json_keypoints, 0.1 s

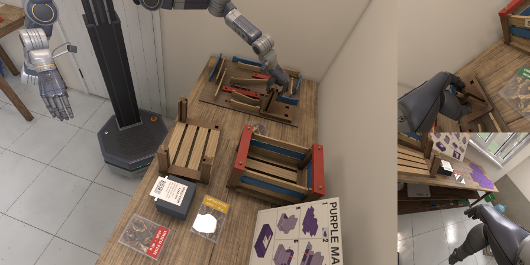R 357 -234 194, 0 0 -100, 100 0 0, 96, tips 15 -12 123, 21 106 124, 4 106 125, -13 107 122, -28 104 102. L 556 617 144, 0 0 -100, -68 -73 0, 28, tips 15 -25 124, 23 -68 125, 7 -68 125, -10 -41 58, -22 -41 52. Base. Camera 1102 -83 826, -54 31 -78, 43 90 6
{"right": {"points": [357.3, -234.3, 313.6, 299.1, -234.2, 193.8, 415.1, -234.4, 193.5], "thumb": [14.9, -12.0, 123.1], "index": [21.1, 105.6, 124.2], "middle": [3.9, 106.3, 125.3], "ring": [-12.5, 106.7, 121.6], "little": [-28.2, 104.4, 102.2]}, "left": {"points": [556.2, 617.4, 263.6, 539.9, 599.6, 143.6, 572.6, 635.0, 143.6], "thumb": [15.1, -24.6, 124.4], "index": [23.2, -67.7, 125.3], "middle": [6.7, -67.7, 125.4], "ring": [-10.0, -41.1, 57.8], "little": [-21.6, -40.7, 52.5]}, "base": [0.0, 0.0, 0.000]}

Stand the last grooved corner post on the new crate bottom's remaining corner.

{"right": {"points": [357.2, -234.4, 313.6, 299.0, -234.2, 193.7, 415.0, -234.4, 193.5]}, "left": {"points": [556.0, 615.9, 292.1, 544.5, 603.5, 172.2, 567.3, 627.8, 172.1], "thumb": [18.2, -53.3, 115.3], "index": [21.6, -53.2, 121.2], "middle": [6.1, -53.2, 120.3], "ring": [-10.0, -42.0, 56.1], "little": [-21.6, -41.6, 50.6]}}
